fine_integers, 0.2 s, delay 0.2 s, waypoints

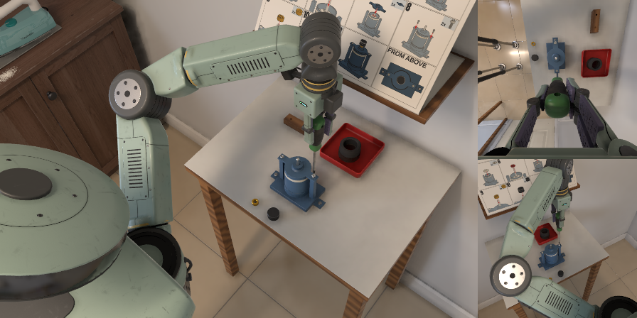R 662 -47 286, 1 0 -100, 100 -5 1, 31. Base. Camera 140 -396 1064, 38 45 -81, 66 -74 -10
66217,-4661,28605,22748,21573,205,3060,0,0,0

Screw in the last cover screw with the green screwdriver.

66308,-4765,28060,22930,21411,176,0,-47,-11,0
